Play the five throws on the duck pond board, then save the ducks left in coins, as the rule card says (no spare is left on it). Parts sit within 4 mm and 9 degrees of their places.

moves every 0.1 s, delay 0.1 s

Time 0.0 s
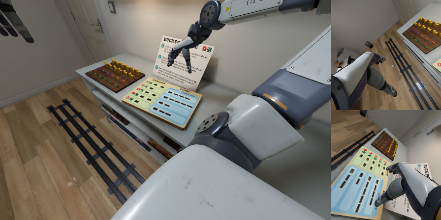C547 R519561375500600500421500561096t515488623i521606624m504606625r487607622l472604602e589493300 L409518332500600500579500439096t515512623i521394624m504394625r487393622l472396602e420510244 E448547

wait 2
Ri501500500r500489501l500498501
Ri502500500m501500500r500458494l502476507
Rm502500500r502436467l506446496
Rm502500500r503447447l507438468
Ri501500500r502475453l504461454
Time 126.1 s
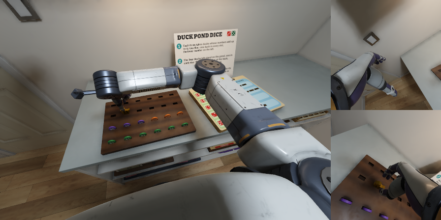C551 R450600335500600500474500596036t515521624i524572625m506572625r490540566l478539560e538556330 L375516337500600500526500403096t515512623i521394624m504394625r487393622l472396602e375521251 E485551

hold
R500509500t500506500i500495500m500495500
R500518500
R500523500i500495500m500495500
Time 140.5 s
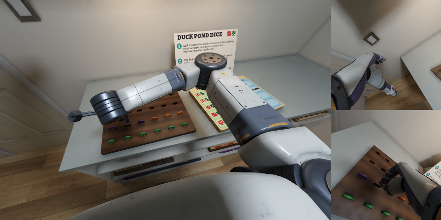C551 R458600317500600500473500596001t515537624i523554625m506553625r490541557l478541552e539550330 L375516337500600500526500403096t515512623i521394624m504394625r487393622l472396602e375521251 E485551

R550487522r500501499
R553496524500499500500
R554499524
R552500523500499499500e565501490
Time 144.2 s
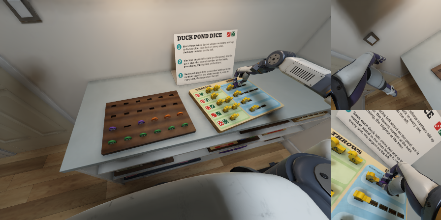C551 R612606386501600500463500593001t515537624i523554625m506553625r489543556l478541551e633553284 L375517337500600500526500403096t515512623i521394624m504394625r487393622l472396602e375522251 E485551

R500504501500497500500
R500506501500497501500
R500506500
R500506500500500500500
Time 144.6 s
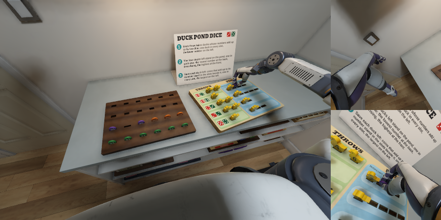C551 R612608386500600500460500592001t515537624i523554625m506553625r489543556l478541551e633553284 L375517337500600500526500403096t515512623i521394624m504394625r487393622l472396602e375522251 E485551

R500506499
R500506500
R500506500
R500506500
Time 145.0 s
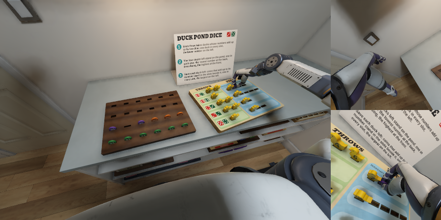C551 R612610386500600500461500592001t515537624i523554625m506553625r489543556l478541551e633554284 L375517337500600500526500403096t515512623i521394624m504394625r487393622l472396602e375522251 E485551

hold
hold
Rt500510497
R500500500t500505499i500497499m500497499
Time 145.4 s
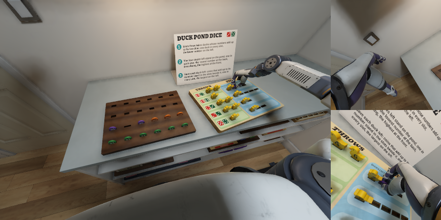C551 R612611386500600500461500592001t515537624i523554625m506553625r489543556l478541551e633554285 L375517337500600500526500403096t515512623i521394624m504394625r487393622l472396602e375522251 E485551

R500499500t500499500i500501500m500501500
R500497500t500498500i500503500m500503500
R500492500t500496500i500505500m500505500
R500485500t500488500i500514500m500514500r500499502l500499501
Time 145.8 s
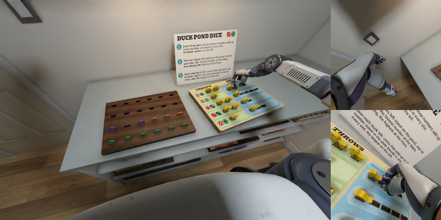C551 R612611386500600500461500592005t515535624i523556625m506555625r489543556l478541551e633554284 L375517337500600500526500403096t515512623i521394624m504394625r487393622l472396602e375522251 E485551

R497476499t500490500i500512500r500500504l501498505
R491470496i500509500r500499505l501499504
R476472487r500499503l501499506
R461479479m501501500r501497504
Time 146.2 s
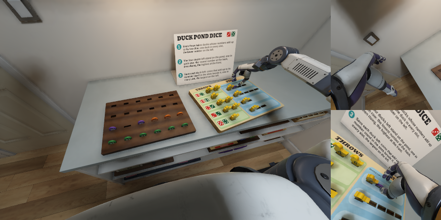C551 R610601385500600500461500592028t515525624i523568625m506568625r490542560l478540555e633552283 L375517337500600500526500403096t515512623i521394624m504394625r487393622l472396602e375522251 E485551

R451489474500501500500r501498503l500499504
R449495473r500499503l500500502
R449500472r500500502
R449501472499501501500r500500502
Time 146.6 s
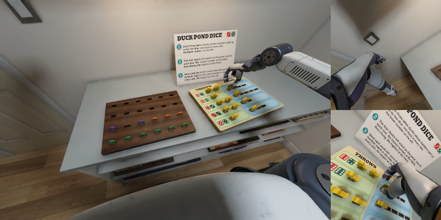C551 R590596375501600500462500592029t515524624i523569625m507569625r490540564l478539559e635551279 L375517337500600500526500403096t515512623i521394624m504394625r487393622l472396602e375522251 E485551

R449501473499502501500l501500501
R448500473
R448500473500501500500
R448500472500501500500e493499516 Le501500500
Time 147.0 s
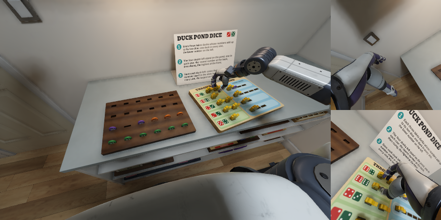C551 R570597363500600500463500593029t515524624i523569625m507569625r490540566l479539560e635551279 L375517337500600500526500403096t515512623i521394624m504394625r487393622l472396602e375522251 E485551

R449500473
R448499473500501500500
R448501474
R447500475499501500500
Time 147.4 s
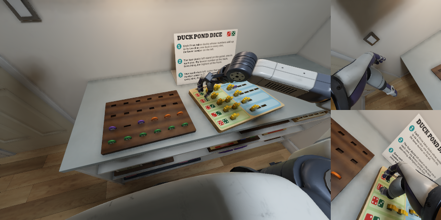C551 R549596352500600500465500594029t515524624i523569625m507569625r490540566l479539560e631551287 L375516337500600500526500403096t515512623i521394624m504394625r487393622l472396602e375521251 E485551

R447500477e472497540 Le500500499
R447500477500501501500e466494542
R446500477500501500500e460496545
R445500476500501500500e452499546
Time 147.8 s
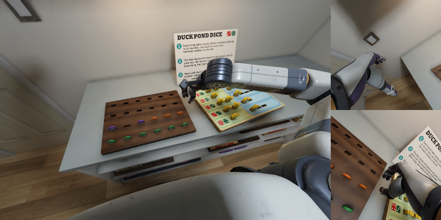C551 R527596342500600500466500594029t515524624i523569625m507569625r490540566l479539560e620549303 L375516337500600500526500403096t515512623i521394624m504394625r487393622l472396602e375520251 E485551

R447500476500501500500e448500543
R448500474500501500500e444498539 Le500502501
R450500471e440497534
R451501468499501500500e435496529
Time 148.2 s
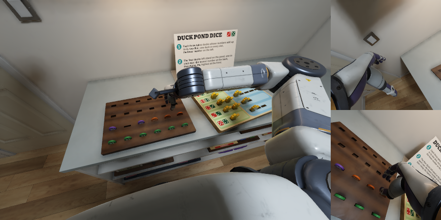C551 R506596331500600500468500595029t515524624i523569625m507569625r490540566l479539560e599549320 L375517337500600500526500403096t515512623i521394624m504394625r487393622l472396602e375520251 E485551

R451499467
R452500467500501500500
R451499469500501500500
R450500469500501500500e428489506
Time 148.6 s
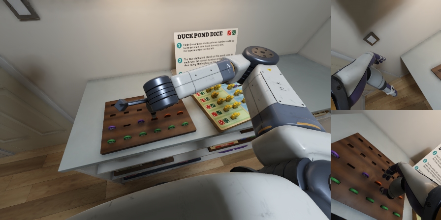C551 R486595318500600500469500595029t515524624i523569625m507569625r490540566l479539560e572547330 L375515337500600500526500403096t515512623i521394624m504394625r487393622l472396602e376520252 E485551

R450500471500501500500e432482500
R450500472500501500500e434494495
R449501471500501501500
R449503472500501501500
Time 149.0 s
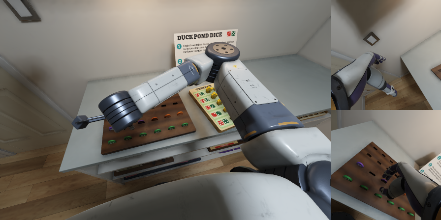C551 R465596306501600500471500596029t515524624i523569625m507569625r490540566l479539560e544544331 L375516337500600500526500403096t515512623i521394624m504394625r487393622l472396602e375521251 E485551

R452507474500501500500
R458512477500501500500
R471518484500501501500
R482521491500501501500e481509491
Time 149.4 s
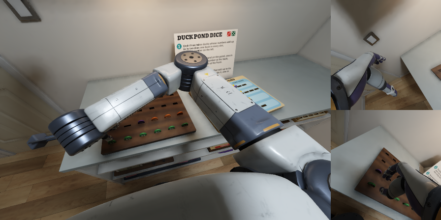C551 R447599296501600500472500596029t515524624i523569625m507569625r490540566l479539560e521548324 L375517337500600500526500403096t515512623i521394624m504394625r487393622l472396602e375521251 E485551

R493516497500501501500
R498509499500501501500
R500504500
hold
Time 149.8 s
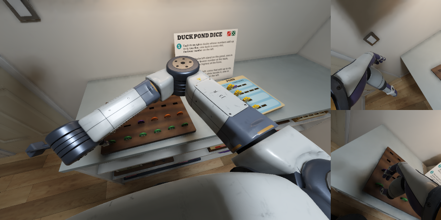C551 R444605294500600500474500596029t515524624i523569625m507569625r490540566l479539560e516551322 L375516337500600500526500403096t515512623i521394624m504394625r487393622l472396602e375521251 E485551

hold
hold
R501506500t500504500i500496500m500495500
R501511500
R500514500i500496500
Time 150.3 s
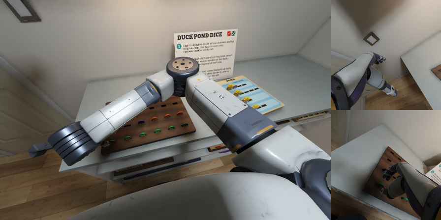C551 R444607294500600500474500596026t515526624i523567625m507566625r490540566l479539560e516551322 L375516337500600500526500403096t515512623i521394624m504394625r487393622l472396602e375521251 E485551

R500513500t500503500i500496500m500495500e501514500
R500510500t500503500i500496500m500495500
R500506500t500503500i500496500m500495500
R500503500t500503500i500495500m500495500
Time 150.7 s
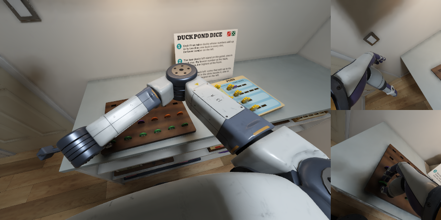C551 R444611294500600500474500596016t515530624i523562625m507560625r490540566l479539560e516556322 L375516337500600500526500403096t515512623i521394624m504394625r487393622l472396602e375521251 E485551

Rt500503500i500496500m500495500
Rt500504500i500495500m500495500
Rt500504500i500495500m500495500
Rt500504500i500495500m500495500
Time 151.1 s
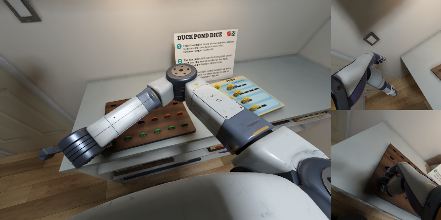C551 R444612294500600500474500596007t515534624i523557625m507554625r490540566l479539560e516556322 L375516337500600500526500403096t515512623i521394624m504394625r487393622l472396602e375521251 E485551

Rt500504500i500495500m500499500
Rt500503499i500499499m499498498
Rt501508497i499497498m499496497r500501498l500500498
Rt501513495i499495497m499493496r500500497l500500497
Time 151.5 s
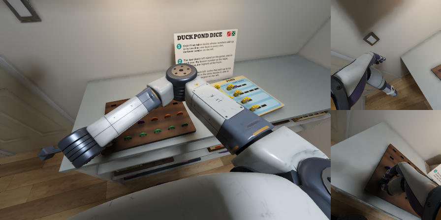C551 R444612294500600500474500596004t515535624i524554625m506553625r490540566l479539560e516556322 L375516337500600500526500403096t515512623i521394624m504394625r487393622l472396602e375521251 E485551

hold
Rt501512496i499494498m499493497r500500497l501500497
R500499500r500500497
R500495500l501501498
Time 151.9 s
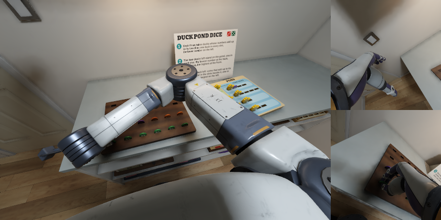C551 R444612294500600500474500596002t515537624i524553625m506553625r491540562l479539556e516556322 L375516337500600500526500403096t515512623i521394624m504394625r487393622l472396602e375521251 E485551

R500489500m500492496r500500497l500500498
R500479500
R503470501r499500497l500500498e502482502
R514464508e515462507
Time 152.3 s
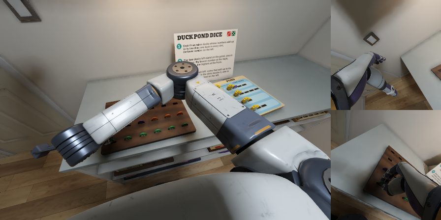C551 R444606294500600500474500596001t515536624i524553625m506553625r491540559l479539554e516555322 L375516337500600500526500403096t515512623i521394624m504394625r487393622l472396602e375521251 E485551

R528466515e529457511
R542476522500499499500m499493497r500501499l500501499e547477518
R550488526
R553496529
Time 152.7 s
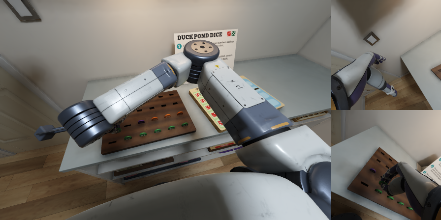C551 R457594301500600500473500596001t515536624i524553625m506553625r490540557l479540552e527541326 L375516337500600500526500403096t515512623i521394624m504394625r487393622l472396602e375521251 E485551

R552499529500499500500r500501499l500501499
R552500529
R552500530
R551500532500499499500r500502499e571500494
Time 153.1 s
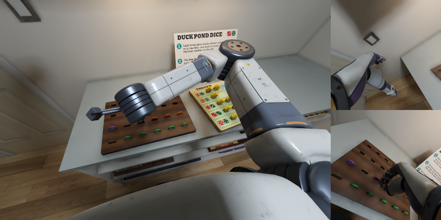C551 R478593313500600500472500596001t515536624i524553625m506552625r490541556l478541551e554543332 L375516337500600500526500403096t515512623i521394624m504394625r487393622l472396602e375521251 E485551

R550501533e571500488
R549500533e570502482
R550500533500499500500e569504475
R551500531e566506470
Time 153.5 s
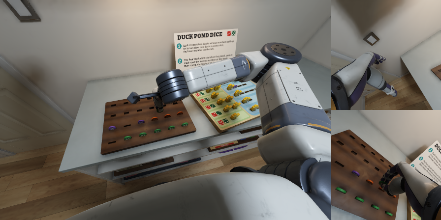C551 R499593327500600500471500596001t515536624i524553625m506552625r490543556l478541551e583543327 L375516337500600500526500403096t515512623i521394624m504394625r487393622l472396602e375520251 E485551

R553500529500499500500e564505464
R555500526e561505459
R555500524500499500500
R555499523
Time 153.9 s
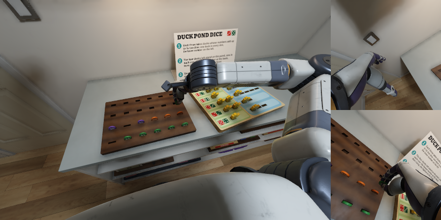C551 R520593338500600500469500595001t515536624i524553625m506552625r490543556l478541551e609546313 L375516337500600500526500403096t515512623i521394624m504394625r487393622l472396602e375521251 E485551

R556500522
R555500523500499500500
R555500525
R554500526
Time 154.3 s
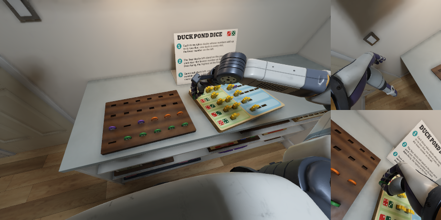C551 R543594348500600499468500595001t515536624i524553625m506552625r490543556l478541551e627549295 L375516337500600500526500403096t515512623i521394624m504394625r487393622l472396602e375521251 E485551

R554500527501499500500
R553500528
R553500529
R553500528500499499500
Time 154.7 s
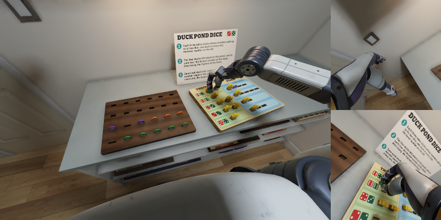C551 R564593359499600500467500594001t515536624i524553625m506552625r490543556l478541551e634550281 L375516337500600500526500403096t515512623i521394624m504394625r487393622l472396602e375521251 E485551

R554500528
R554500528
R553500528500499500500
R553500528
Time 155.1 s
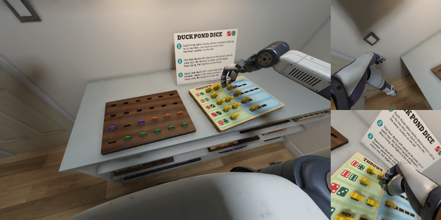C551 R586594371500600500466500594001t515536624i524553625m506552625r490543556l478541551e636550277 L375516337500600500526500403096t515512623i521394624m504394625r487393622l472396602e375521251 E485551

R552500528
R552501528501499499500
R551502527e493497516 Le500499500
R548509525
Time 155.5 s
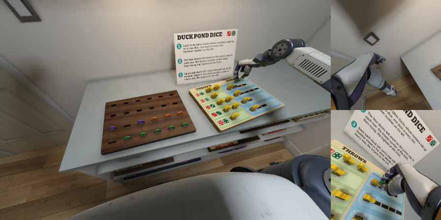C551 R608594382500600500464500593001t515536624i524553625m506552625r490543556l478541551e635551280 L375516337500600500526500403096t515512623i521394624m504394625r487393622l472396602e375521251 E485551

R540516521500499500500
R526526513
R511527506
R503520501
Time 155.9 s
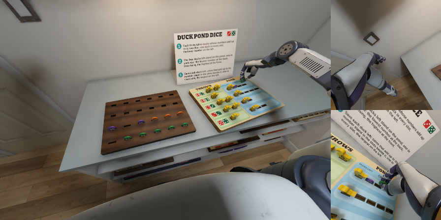C551 R621601390499600499463500593001t515536624i524553625m506552625r490543556l478541551e631551287 L375516337500600500526500403096t515512623i521394624m504394625r487393622l472396602e375521251 E485551

R500510500
hold
hold
R500501500
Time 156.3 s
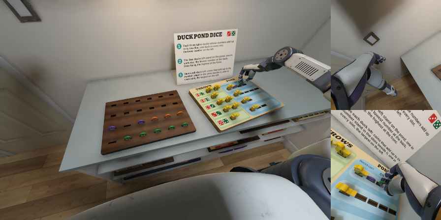C551 R622605390500600500463500593001t515536624i524553625m506552625r490543556l478541551e631552287 L375516337500600500526500403096t515512623i521394624m504394625r487393622l472396602e375521251 E485551

hold
hold
R500500500500499500500
R500502501500498500500
R500505502
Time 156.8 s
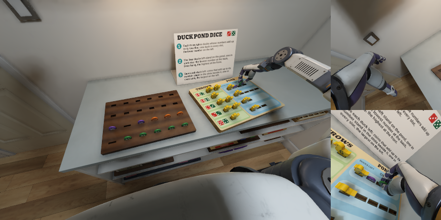C551 R622606390500600500463500593001t515536624i524553625m506552625r490543556l478541551e631552287 L375516337500600500526500403096t515512623i521394624m504394625r487393622l472396602e375521251 E485551

R500506501500499500500
R500506500
R500506500
R500506500
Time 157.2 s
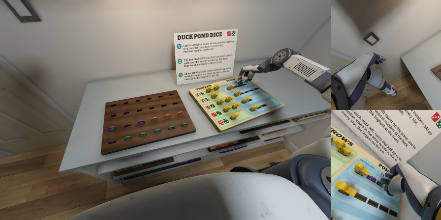C551 R622608390500600500461500592001t515536624i524553625m506552625r490543556l478541551e631552288 L375516337500600500526500403096t515512623i521394624m504394625r487393622l472396602e375521251 E485551

R499506500
R500506500
R500505500
Rt500511496i498494497m500492495
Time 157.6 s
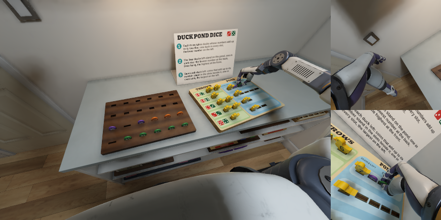C551 R622610390500600500461500592001t515536624i524553625m506552625r490543556l478541551e631553288 L375516337500600500526500403096t515512623i521394624m504394625r487393622l472396602e375521251 E485551

hold
hold
Rt500512496i499495498m499494497
Rt500508498i499497499m499496498
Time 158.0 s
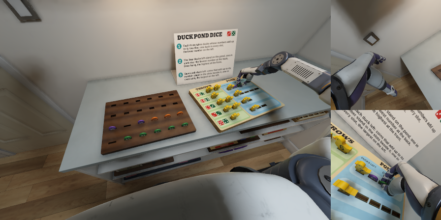C551 R622611390500600500461500592001t515536624i523553624m507552625r490543556l478541551e631553288 L375516337500600500526500403096t515512623i521394624m504394625r487393622l472396602e375521251 E485551

R500500500t500502500i500499500m500499500
R500499500t500498500i500501500m500501500
R500499500t500496500i500503500m500503500
R500496500t500493499i500509500m500509499r500500501l500500501
R500491500t500488500i500514500m500517500r500498504
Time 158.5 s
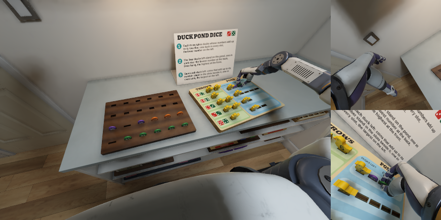C551 R622610390500600500461500592007t515533624i523555625m507554625r490543556l478541551e631553288 L375516337500600500526500403096t515512623i521394624m504394625r487393622l472396602e375521251 E485551

R499483500t500492500m500513500r500499504l501498505
R496474498t500496501i501507501r500498507l500499503
R488469493l501497504
R472473484r499500503l501498503
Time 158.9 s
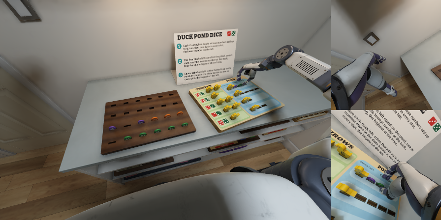C551 R620602390500600500461500592029t515524624i523568625m507569625r490541562l478540555e631552287 L375516337500600500526500403096t515512623i521394624m504394625r487393622l472396602e375521251 E485551

R458482476500501500500m499500501r500500502
R450491472r500500502l500500502
R448497471500501500500
R447500471
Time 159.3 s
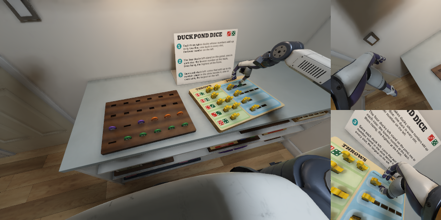C551 R603596380500600500462500593029t515525624i524568626m506569626r490540565l479538558e635551280 L375516337500600500526500403096t515512623i521394624m504394625r487393622l472396602e375521251 E485551

R447500471500501501500r500500501l500501501
R447500471
R447500470499501500500
R447500471499501500500
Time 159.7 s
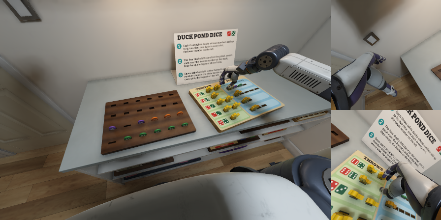C551 R582596368500600501464499593029t515525624i524568626m506569626r490540566l479539559e636551276 L375516337500600500526500403096t515512623i521394624m504394625r487393622l472396602e375521251 E485551

R447500471
R447501471500501501500e494497515 Le500501500
R448501471
R447499472500501500500
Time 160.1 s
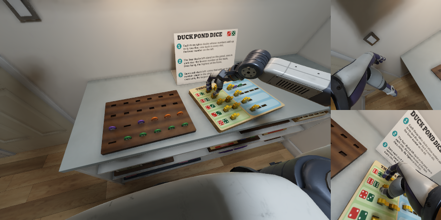C551 R561596356500600500465500594029t515525624i524568626m506569626r490540566l479539559e635550280 L375516337500600500526500403096t515512623i521394624m504394625r487393622l472396602e375521251 E485551

R446500473499501500500
R445500476499502500500
R444500478
R443500479e464493548
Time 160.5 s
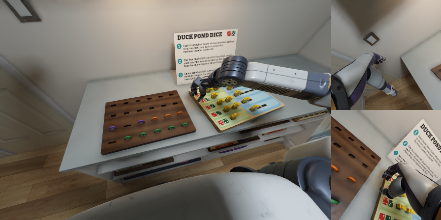C551 R539596345500600500467500594029t515525624i524568626m506569626r490540566l479539559e628549293 L375516337500600500526500403096t515512623i521394624m504394625r487393622l472396602e375521251 E485551

R444500480500501501500
R444500478
R445501475500501500500
R446500471500501500500e439495541
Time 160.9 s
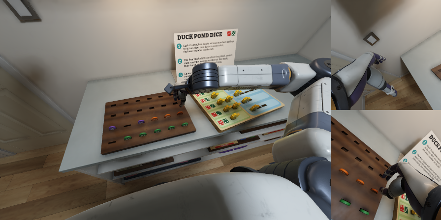C551 R516596336500600500468500595029t515525624i524568626m506569626r490540566l479539559e611547312 L375516337500600500526500403096t515512623i521394624m504394625r487393622l472396602e375521251 E485551

R449500469e435493534
R451500465499501500500
R452500463499501500500
R453499463500501500500
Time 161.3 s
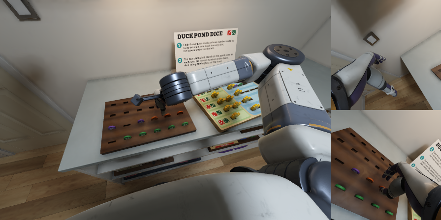C551 R495595323500600500470500595029t515525624i524568626m506569626r490540566l479539559e585544327 L375515337500600500526500403096t515512623i521394624m504394625r487393622l472396602e376520252 E485551

R452500463500501500500
R451501465e427484504
R450503467500501500500e429481498
R454507472500501500500e435492492
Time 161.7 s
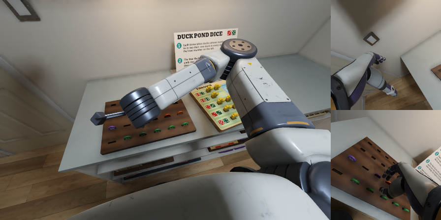C551 R476596308500600500471500596029t515525624i524568626m506569626r490540566l479539559e555543331 L375516337500600500526500403096t515512623i521394624m504394625r487393622l472396602e376521251 E485551

R460514476e445506490
R472519484500501500500
R484521491500501501500
R494516496500501501500
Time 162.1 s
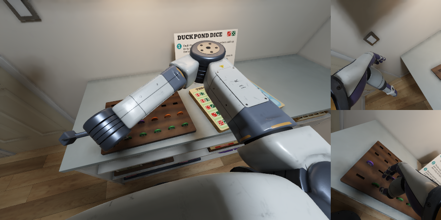C551 R462602299501600500473500596029t515525624i524568626m506569626r490540566l479539559e532543328 L375516337500600500526500403096t515512623i521394624m504394625r487393622l472396602e375521251 E485551

R499509499
hold
hold
hold
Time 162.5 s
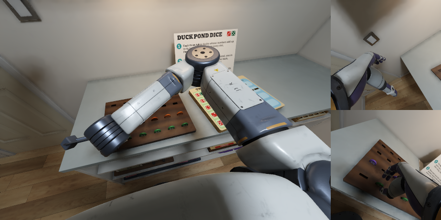C551 R460605299500600500473500596029t515525624i524568626m506569626r490540566l479539559e530546328 L375516337500600500526500403096t515512623i521394624m504394625r487393622l472396602e375521251 E485551

R500506500t500506500i500494500m500494500
R500511500
R500514500i500493500m500494500
R500513501t500505500i500493500m500494500
R500510500t500504500i500493500m500494500
